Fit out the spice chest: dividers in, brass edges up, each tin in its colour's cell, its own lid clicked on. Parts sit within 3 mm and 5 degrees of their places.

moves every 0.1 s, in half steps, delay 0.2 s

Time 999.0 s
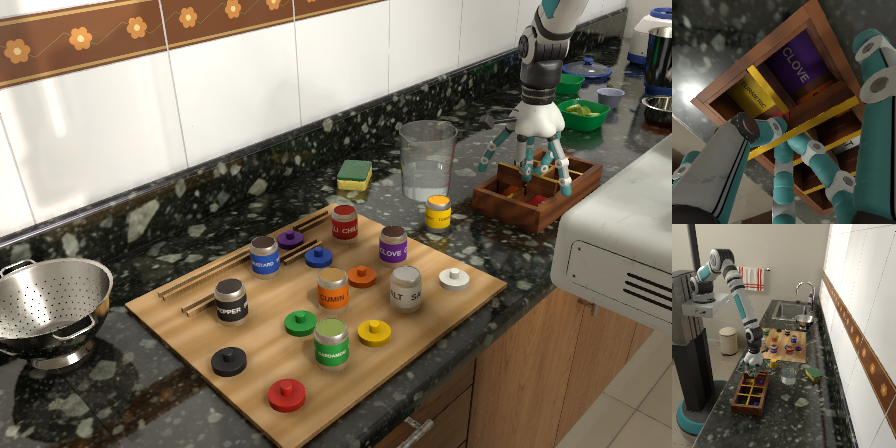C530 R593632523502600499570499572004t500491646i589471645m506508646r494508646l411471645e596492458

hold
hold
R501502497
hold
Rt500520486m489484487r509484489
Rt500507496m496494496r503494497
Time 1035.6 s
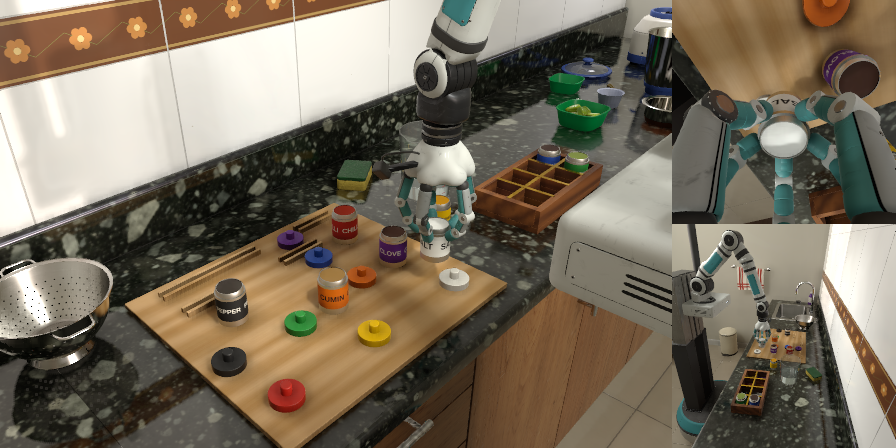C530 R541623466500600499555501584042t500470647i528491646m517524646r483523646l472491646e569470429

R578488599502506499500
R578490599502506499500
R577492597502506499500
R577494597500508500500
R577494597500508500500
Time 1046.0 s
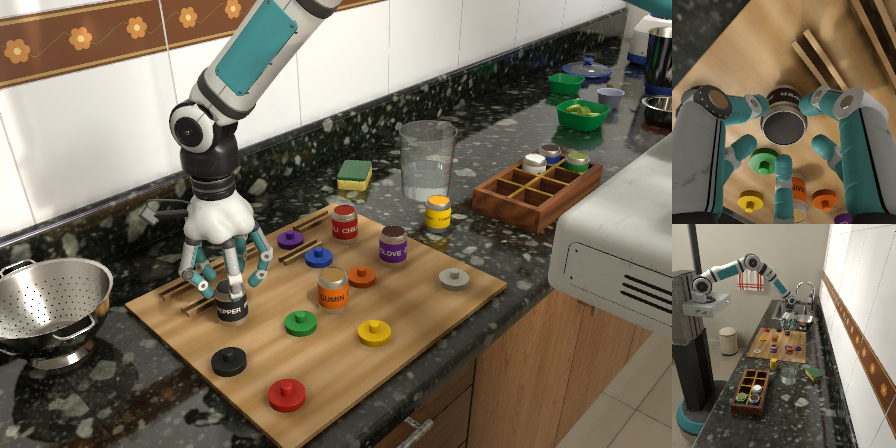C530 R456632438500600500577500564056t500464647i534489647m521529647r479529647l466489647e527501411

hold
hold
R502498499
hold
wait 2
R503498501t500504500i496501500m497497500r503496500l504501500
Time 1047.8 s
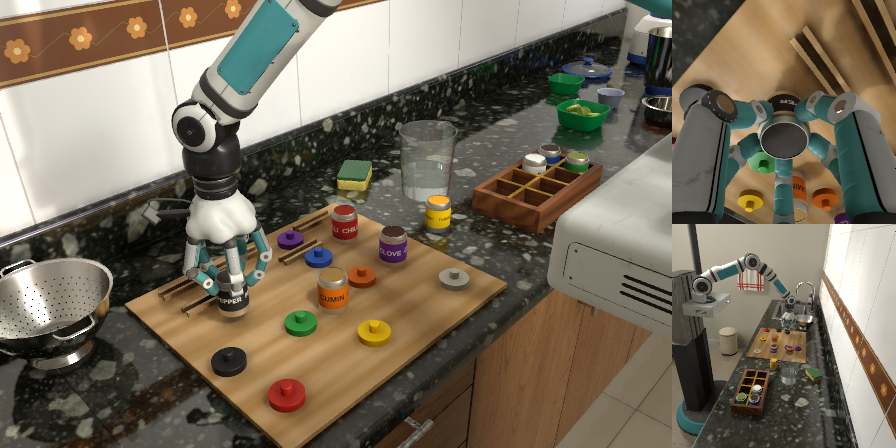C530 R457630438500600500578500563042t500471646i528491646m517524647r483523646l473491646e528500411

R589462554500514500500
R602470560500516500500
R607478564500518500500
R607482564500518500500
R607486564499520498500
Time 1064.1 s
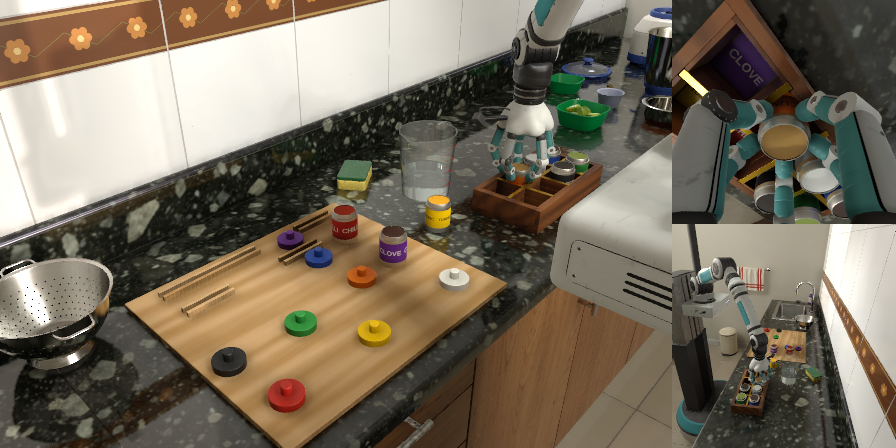C530 R591635535500600501572499570045t500470646i529491647m518525646r482525646l471491646e597500463

Rt500501500i498501499m498497499r502498499l502501499
R501502497t500501500i499500500m500499500r500499500l501500500
Rt500499500i501500500m501500500r500501500l499500500
Ri501500500m501501500r499501500
R501496497t500499500i501500500l499500500
R501486497t500498500i501500500m500501500r499501500l499499500
R498472497t500496500i504499500m502503500r498503500l496499500
R495454491500504500500
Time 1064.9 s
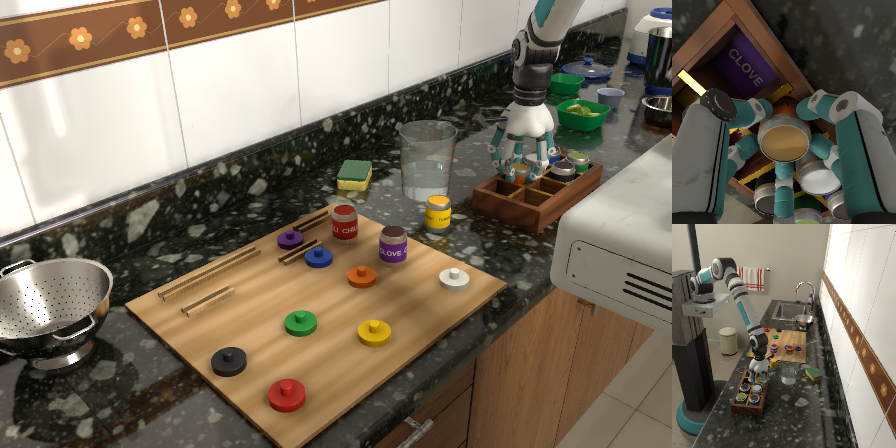C530 R591635535500600501572499570048t500469647i530491647m519526647r481526646l470490647e597500463

R484442479500510500500t500497500i503499500r499502500l497499500
R462440460500514500500i502499500
R439448440498520501500
R419460428498526501500
R406472426500530500500r499500500
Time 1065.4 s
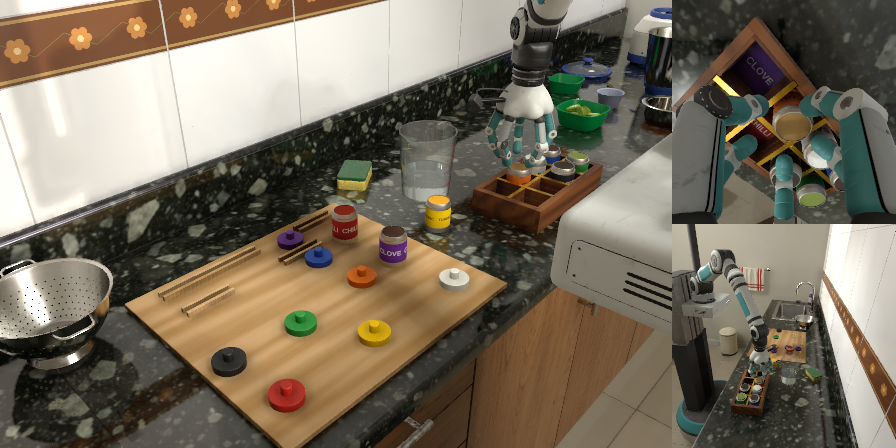C530 R587624531500600501576499565055t500465647i534490647m521529647r479529646l466489647e595490457

R399480430500532500500
R397488434498534501500
R394494440498534501500
R391496444498534501500
R388500450498536501500
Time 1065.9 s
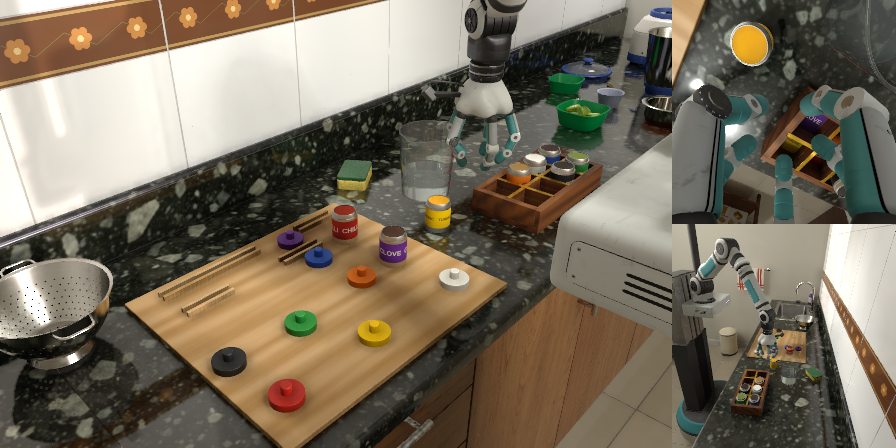C530 R558617510500600501593499537055t500464647i534489647m521529647r479529646l466489647e579478444

R386502456499536503500
R384506464499534503500
R384508468498532501500
R386510476500528500500
R395512483501524502500
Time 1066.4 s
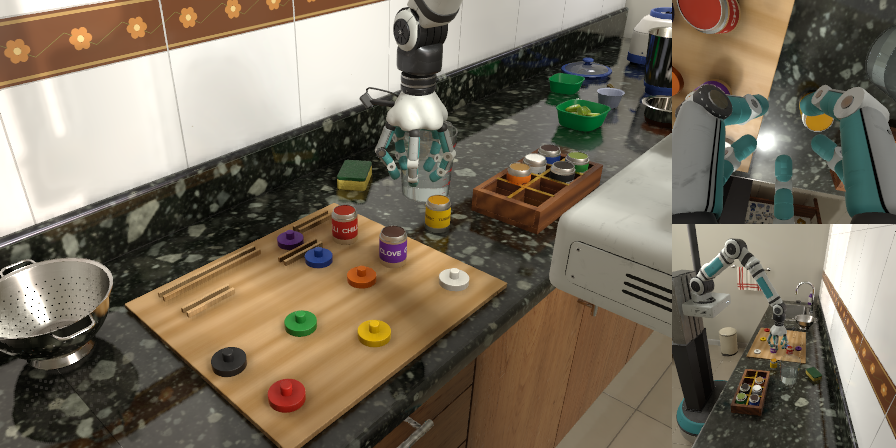C530 R530618499500600500600500508055t500464647i534489647m521529647r479529646l466489647e567480440

R412514489499520503500
R435514495499514503500
R462514498501508502500
R482510501
hold
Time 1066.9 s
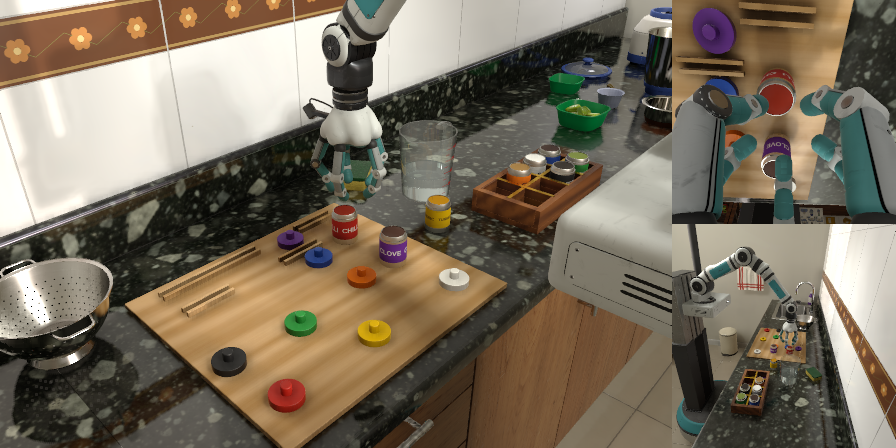C530 R503622495500600500599500487055t500464647i534489647m521529647r479529646l466489647e553490438

hold
hold
R502498499
hold
R503500501
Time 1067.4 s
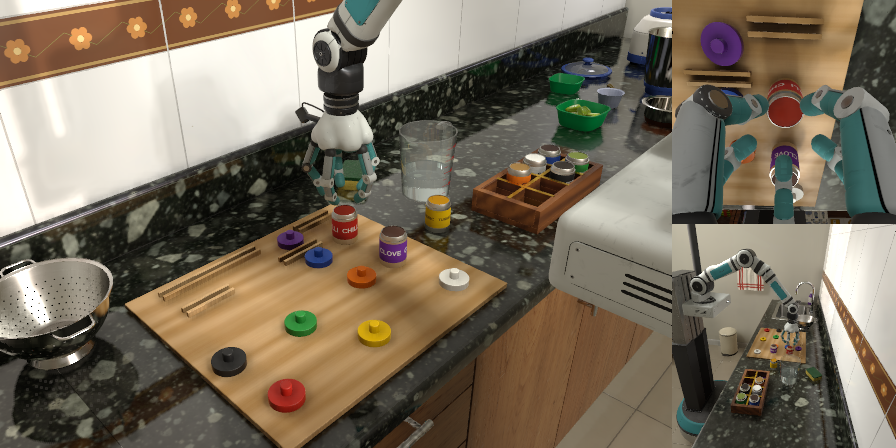C530 R500623495500600500599500486055t500464647i534489647m521529647r479529646l466489647e551492439

R504500503
hold
hold
R503506498
R503518498
R504532500
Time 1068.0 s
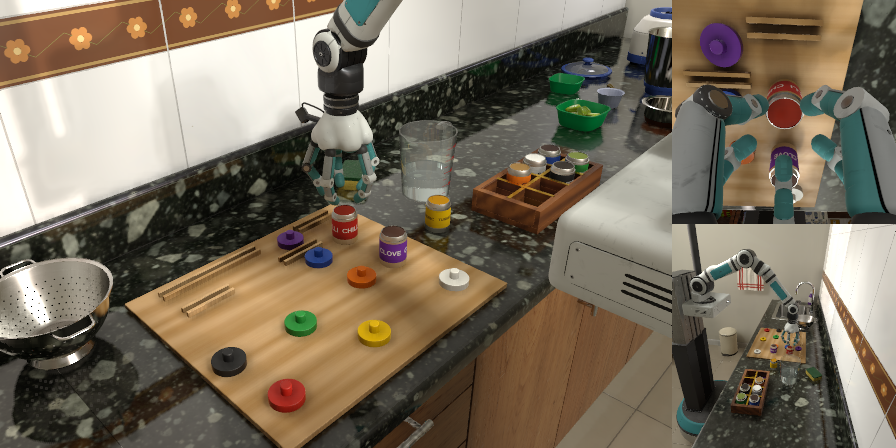C530 R500624495500600500599500486055t500464647i534489647m521529647r479529646l466489647e551492439

R504540500
R503536498
R502528499
R502518499
R503512501
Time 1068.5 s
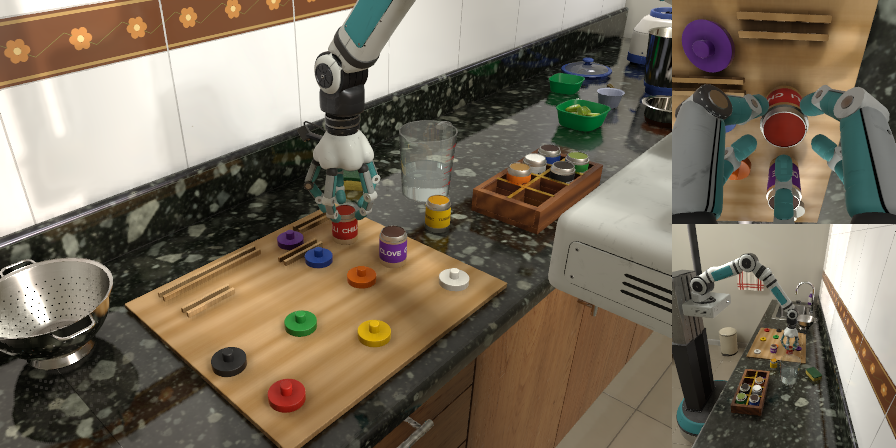C530 R500634495500600500599500486055t500464647i534489647m521529647r479529646l466489647e549498441

hold
hold
hold
R503500498t500504500i496501500m498497500r502498500l504501500
Rt500505500i494501500m497496500r504495500l505502500
Rt500505500m497496500r506492500l505502500
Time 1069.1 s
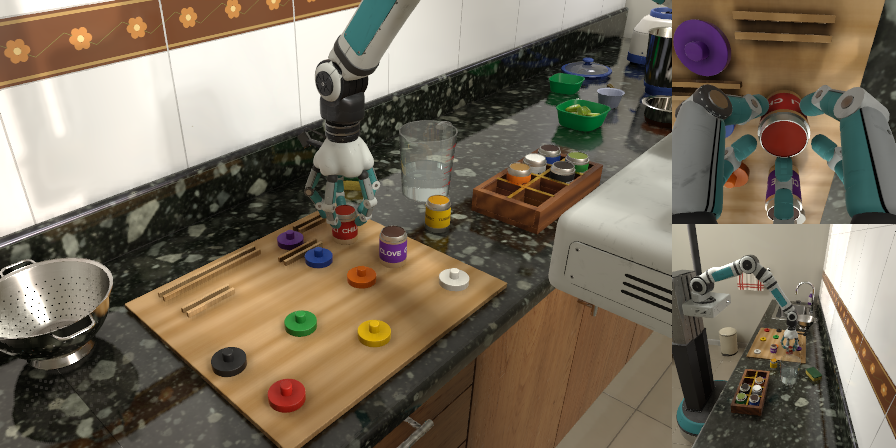C530 R500635495500600500599500486055t500464647i534489647m521529647r479529646l466489647e549499442

Rt500505500i494502500m497496500r503496500l505502500
Rt500505500i494502500m497496500r503496500l505502500
R502496499t500502499i498501499m499499499r501498499l502500499
R502488499t500505498i492502497m496494497r505493497l507502497
R504476500t500509496i487504494m492489494r509488494l513504494
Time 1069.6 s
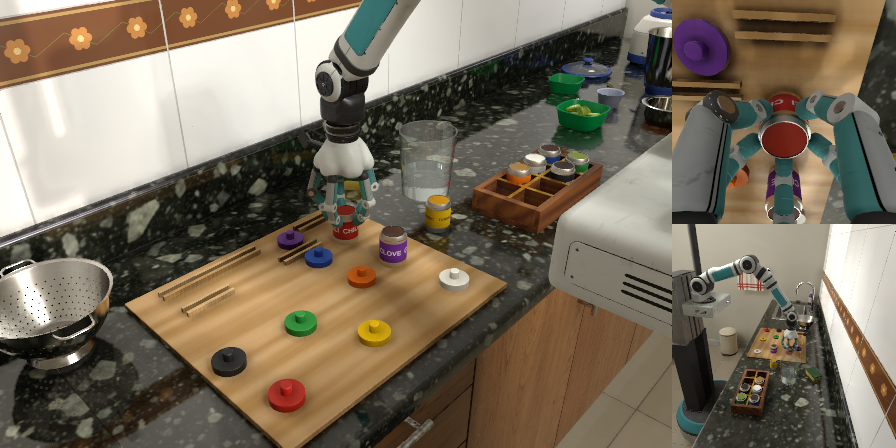C530 R500635495500600500599500486045t500470648i529491648m518525647r482524647l471491648e549499442

R511456499500502500500t500512495i483505492m490486493r511485492l516505493
R524442498
R554438495500502500500m491488493
R587444495498504501500
R612458500498506501500
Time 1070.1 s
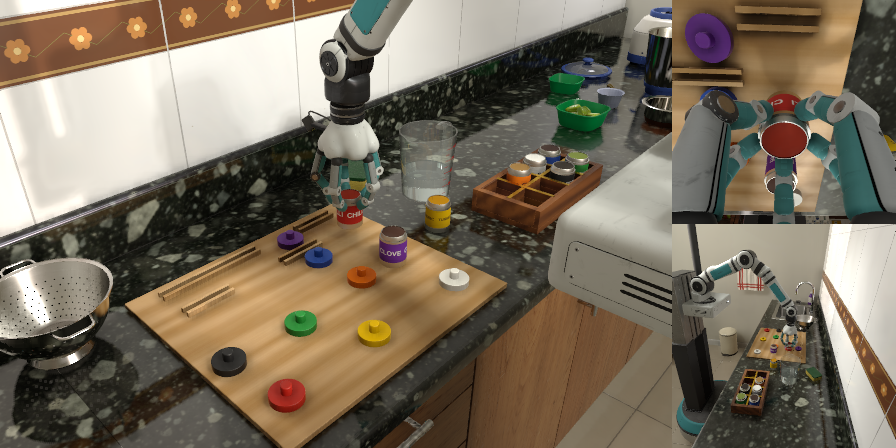C530 R504626494500600501599500485042t500471647i528491647m517524646r483523647l473491647e552493440

R625470506500508500500
R629480511499508498500
R630488515499506498500
R629494522499508498500
R627496528499508498500
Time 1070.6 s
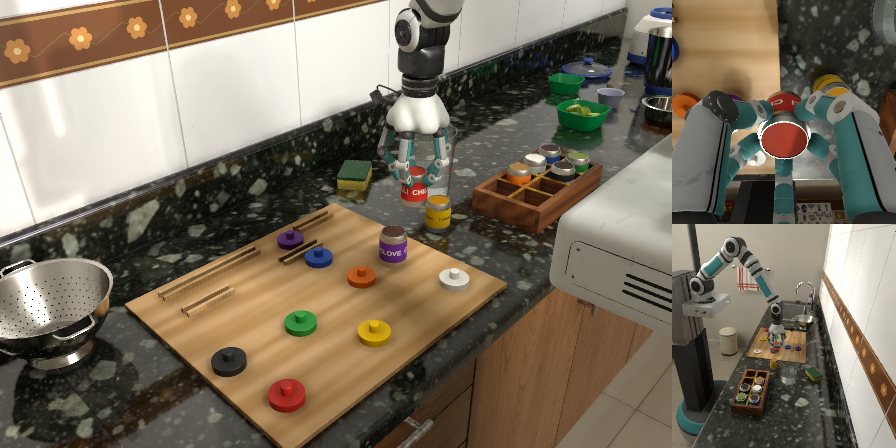C530 R536617496499600500598501479042t500471647i528491647m517524646r483523647l473491647e568477438

R626498533499508498500
R624502539502508499500
R623506544502508499500
R619508551499506498500
R615510555499506498500
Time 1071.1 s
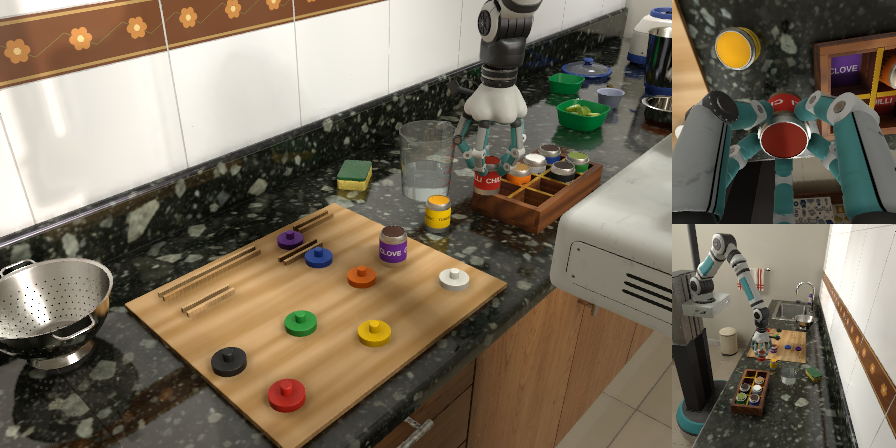C530 R574617506499600500596501471042t500471647i528491647m517524646r483523647l473491647e589475444

R607510557502506499500
R591512553502506499500
R570514544
R543514529
R522512515
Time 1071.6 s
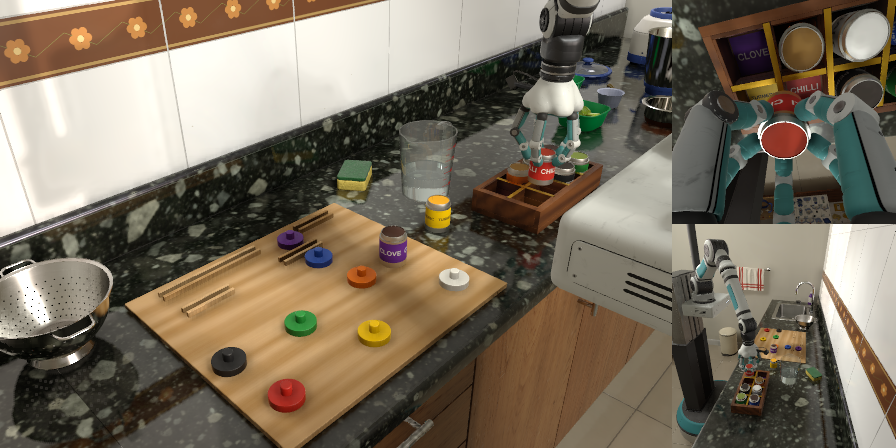C530 R601621521499600499594501466042t500471647i528491647m517524646r483523647l473491647e602483453

R507504505502502499500
hold
hold
R501498497
hold
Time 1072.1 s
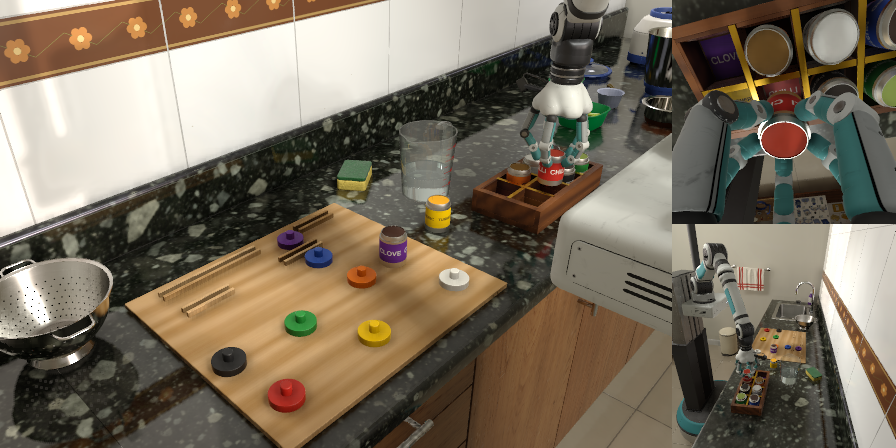C530 R604623524500600500594500465042t500471647i528491647m517524646r483523647l473491647e603485454

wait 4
R498508497
R496518497t500509496i488505494m493492496r508489494l512504494
R497532499t500507497i490504496m495494498r506491496l509504496
R497540499t500506498i492503497m496495498r505492497l508503497
R498540497t500505498i493502497m496495498r505493497l506502497
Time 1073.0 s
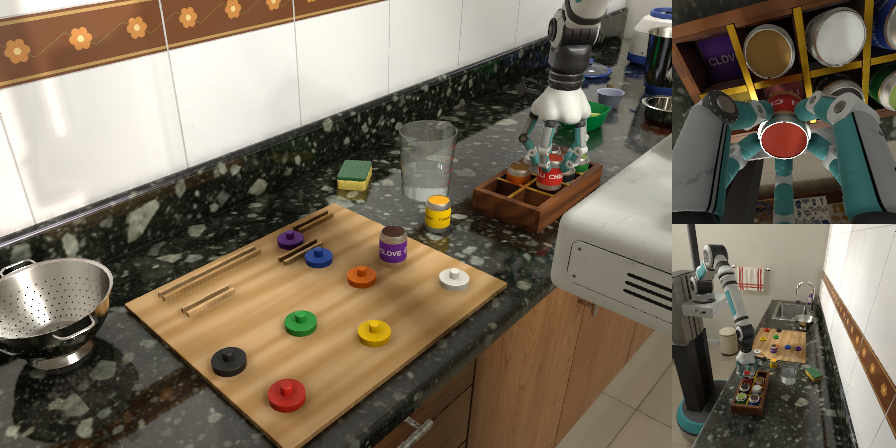C530 R603626524500600500594500465042t500471647i528491647m517524646r483523647l473491646e603487455

R499530498t500504498m496496498r504494497l506502498
R499518498i494502498m497496498l505502498
R501510497
Rt500504499i495502498m497497499r504495498l505502498
R501500497m498497499l504502498
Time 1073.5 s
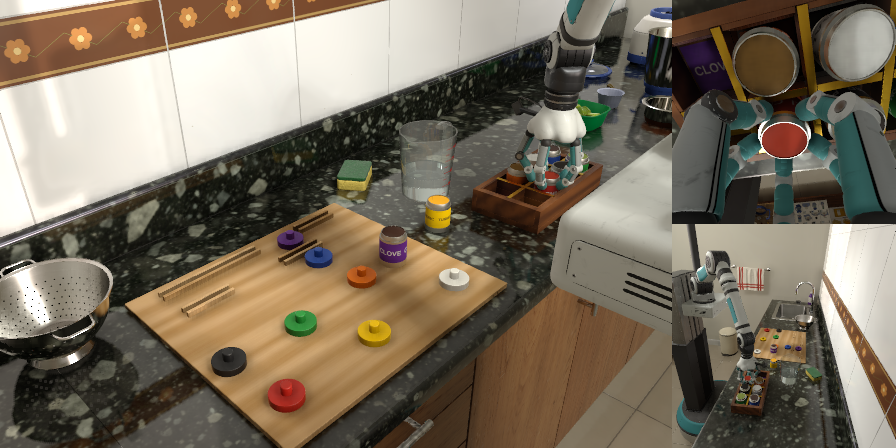C530 R603635524500600500594500465043t500470646i529491647m518524647r483524647l472491647e603493459

Rt500503499
Rr503495498
Ri497501499m498498499r502496498l503501499
R501502497t500501500i499500500m499499500r501499500l501500500
Rt500499500i501500500m500501500r500501500l499500500
Rm501501500
Rt500499500i501500500r500501500l499500500
R501488497t500499500i501500500m501501500r499501500l499500500
R500476496t500497500i503499500m502502500r498503500l497499500
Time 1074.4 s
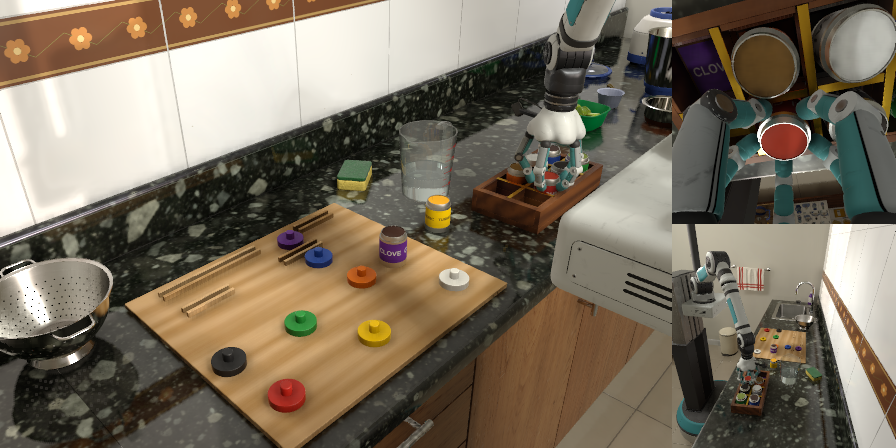C530 R603636524500600500594500465046t500469647i530490647m518526647r482525647l470491647e603494460

R491464491t500495500i504498500m503504500r497504500l496498500
R477458483500498500500t500496500m502503500
R453458469
R429466455
R409474443500498500500
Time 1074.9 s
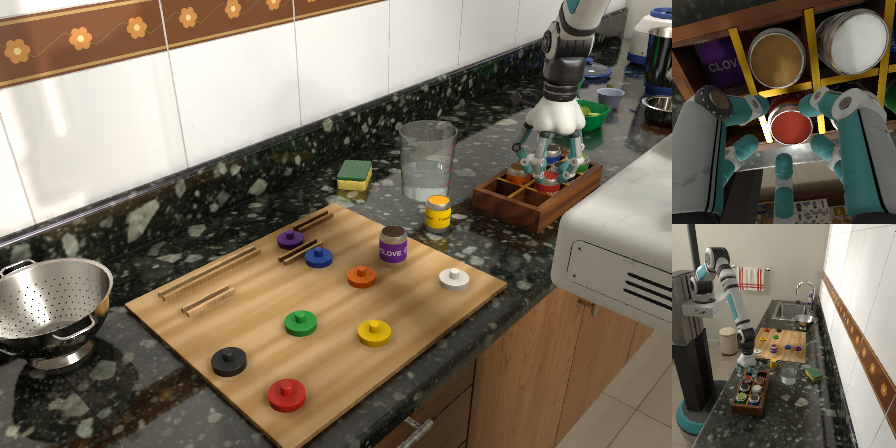C530 R601629522500600500594500466055t500464647i533489647m521529647r479528647l467489647e602488456

R397478434500496500500
R391482430
R391486430498498501500
R392490432498496501500
R392492432
